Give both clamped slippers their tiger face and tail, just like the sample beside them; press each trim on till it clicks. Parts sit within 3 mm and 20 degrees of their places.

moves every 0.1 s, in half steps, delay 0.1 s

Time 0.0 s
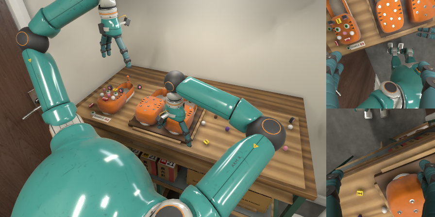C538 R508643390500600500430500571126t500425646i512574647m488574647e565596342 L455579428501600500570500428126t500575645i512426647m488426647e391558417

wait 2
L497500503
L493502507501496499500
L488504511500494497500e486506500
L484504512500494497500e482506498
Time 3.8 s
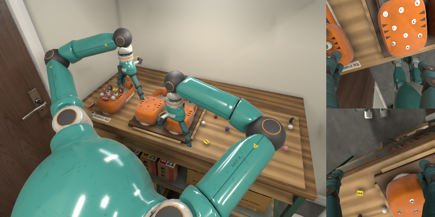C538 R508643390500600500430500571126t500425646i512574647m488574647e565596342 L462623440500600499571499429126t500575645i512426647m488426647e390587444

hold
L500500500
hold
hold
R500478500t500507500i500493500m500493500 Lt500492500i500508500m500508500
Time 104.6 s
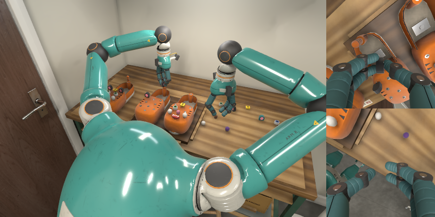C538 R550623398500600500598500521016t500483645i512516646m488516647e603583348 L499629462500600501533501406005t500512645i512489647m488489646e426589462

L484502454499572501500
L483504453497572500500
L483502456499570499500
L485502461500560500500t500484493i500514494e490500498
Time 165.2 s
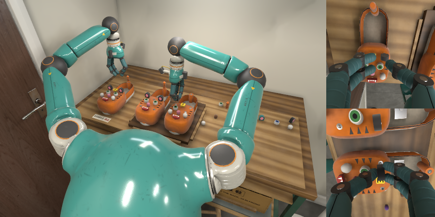C538 R512635439500600500542500591006t500489645i512512647m488512646e575593402 L442622480500600500591500459016t500517646i512484647m488484646e393588429

R501520499
R501516499
R500514500
R500516500i500481491
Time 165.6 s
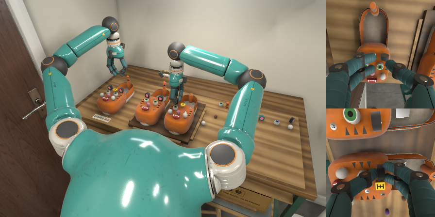C538 R512639439500600500542500591006t500489645i512512647m488512646e576594402 L442622480500600500591500459016t500517646i512484647m488484646e393588429

R500520500
R500526500
R500526500
R500522500
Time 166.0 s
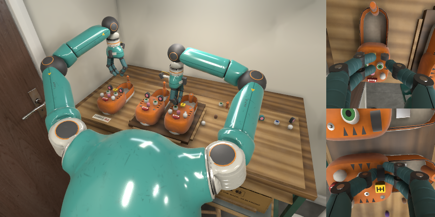C538 R512640439500600501542499591006t500489644i512511646m488511646e576595402 L442622479500600500591500459016t500517646i512484647m488484646e393588429

R501508501i500482492
R501496501
R500494500
hold
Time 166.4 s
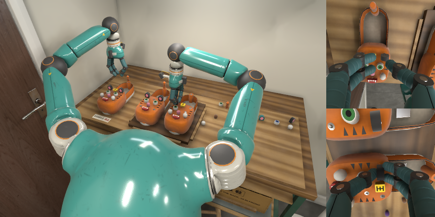C538 R512639439500600500542500591006t500488645i512511646m488511646e576595402 L442622480500600500591500459016t500517646i512484647m488484646e393589429

hold
L500500500
Rt500517492i500487495m500487495
R500498500t500506498i500495499m500495499
Rt500499500i500501500m500501500
R500500500t500498500i500502500m500502500
Rt500497499i500503499m500503499
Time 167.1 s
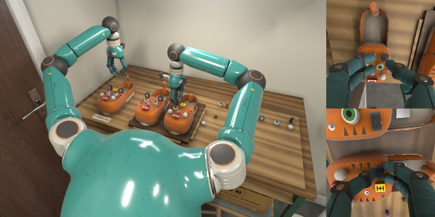C538 R512639439500600500542500591009t500486646i512513647m488512647e576595402 L442622480500600500591500459016t500517646i512484647m488484646e393588429

hold
hold
R500488500t500499500i500502500m500502500
R504474502500502500500
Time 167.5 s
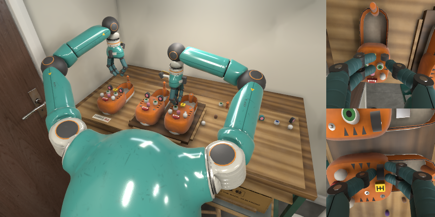C538 R512639439500600500542500591014t500484645i512515646m488515646e576594402 L442622480500600500591500459016t500517646i512484647m488484646e393588429

R522466506500508500500t500499501
R546468511500514500500
R573490516500522500500
R591514523500528500500
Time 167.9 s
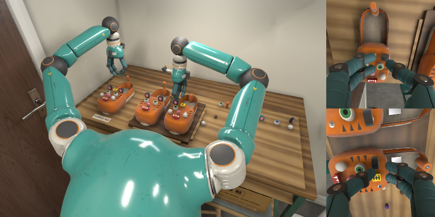C538 R519632441500600500549500587016t500483645i512516646m488516646e581592399 L442622480500600500591500459016t500517646i512484647m488484646e393588429

R600528526500530500500e553514469
R600530526500530500500e549510467
R600530523500530500500
R600532523500530500500
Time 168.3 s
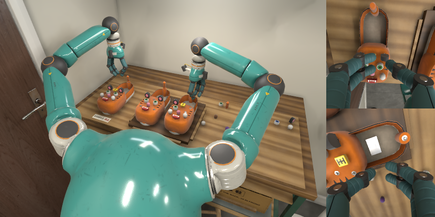C538 R540638447500600500568500574016t500483646i512516646m488516646e591596392 L442622480500600500591500459016t500517646i512484647m488484646e393589429

R600532526500530500500
R598530525499530499500
R600530526500530497500
R596530525501528499500
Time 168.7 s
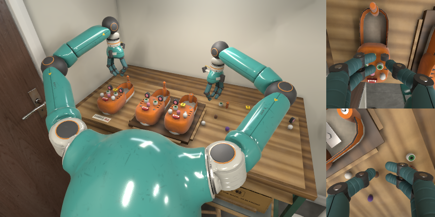C538 R562645453500600499583501556016t500483646i512516646m488516646e598600387 L442622480500600500591500459016t500517646i512484647m488484646e393588429

R583526520500524500500
R562520516500518500500
R534510509501510499500e503500497
R511502503501504499500e502492496
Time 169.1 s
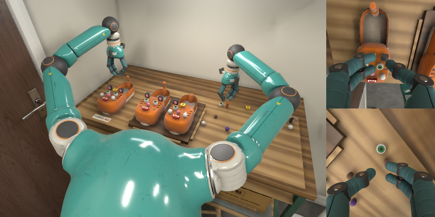C538 R578650457500600500591501542016t500483646i512516646m488516646e599602386 L442622480500600500591500459016t500517646i512484647m488484646e393588429

hold
hold
R499512501
R500522503
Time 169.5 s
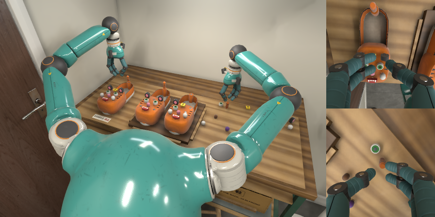C538 R579650457500600500591500541016t500483646i512516646m488516646e599601386 L442622480500600500591500459016t500517646i512484647m488484646e393588429

R501528501
R500532500
R500538500
R500538500t500504500i500497501m500497501
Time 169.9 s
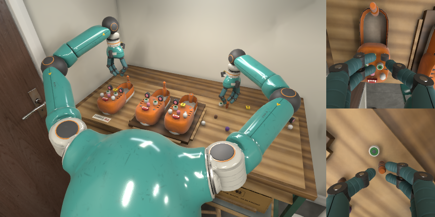C538 R579657458500600500591500541016t500483646i512516646m488516646e600605386 L442622480500600500591500459016t500517646i512484647m488484646e393588429

R500528500t500505500i500496501m500496501
R500514500t500505500i500496500
Rt500505500i500494500m500494500
Rt500505500i500494500m500494500
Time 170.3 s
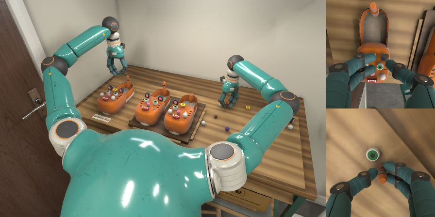C538 R579662458500600500591500541008t500487646i512513647m488513647e600606386 L442622480500600500591500459016t500517646i512484647m488484646e393588429

Rt500500499i500497500m500497500
Rt500504498i500497498m500497498
R500502500t500509496i500495497m500494497
Rt500512495i500493496m500492496
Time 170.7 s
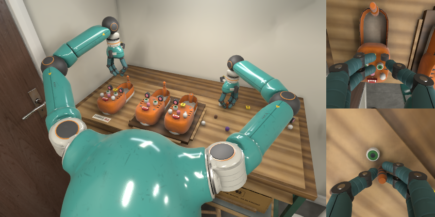C538 R579662458500600500591500541006t500488646i512510647m488510647e600607386 L442622480500600500591500459016t500517646i512484647m488484646e393588429

hold
Rt500511495i500493497m500491496
R499496501
R490478501500498500500
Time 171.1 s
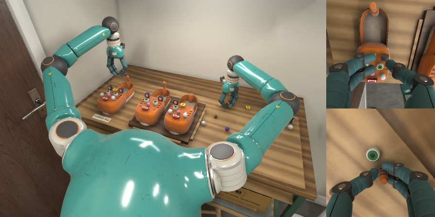C538 R579662458500600500591500541003t500490645i512510646m488510647e600606386 L442622480500600500591500459016t500517646i512484647m488484646e393588429

R477458502500494500500t500510496
R450450506500490500500
R428452508500484500500
R415454509500480500500e464474532
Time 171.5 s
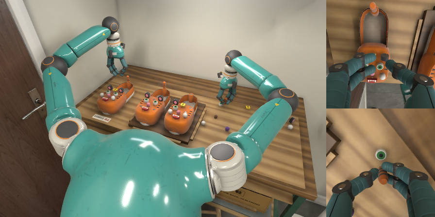C538 R571653459500600500589500547003t500490645i512510646m488510647e596603389 L442622480500600500591500459016t500517646i512484647m488484646e393588429

R414456508500480500500
R412456509500482500500
R415458509499482501500
R416454511499482501500
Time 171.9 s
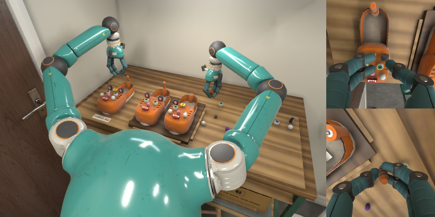C538 R552643460500600500581500559002t500490645i512510646m488510646e587598396 L442622480500600500591500459016t500517646i512484647m488484646e393589429

R418454509500482500500
R429464507500484500500
R448474506500488500500
R473486504
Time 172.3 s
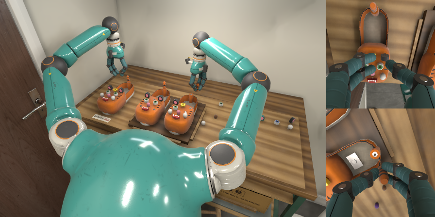C538 R535635462500600500573500569002t500490645i512510646m488510646e576594402 L442622480500600500591500459016t500517646i512484647m488484646e393589429

R491496503500498500500
hold
hold
R496512504t500511495i500492497m500491496
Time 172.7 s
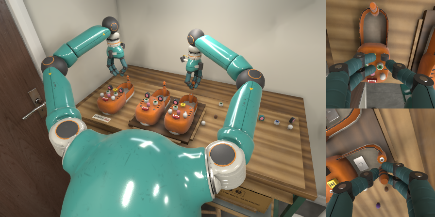C538 R533633462500600500571500570002t500490645i512510646m488510646e575594403 L442622480500600500591500459016t500517646i512484647m488484646e393589429

R491522508t500512494i500491496m500490496e494508506
R493528507e499506501
R497526503
R500522500
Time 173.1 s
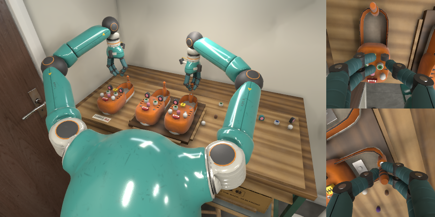C538 R532638463500600500571500570002t500491645i512510646m488510646e574595403 L442622480500600500591500459016t500517646i512484647m488484646e393588429

R500518500
R500516500
R500516500
R500520500
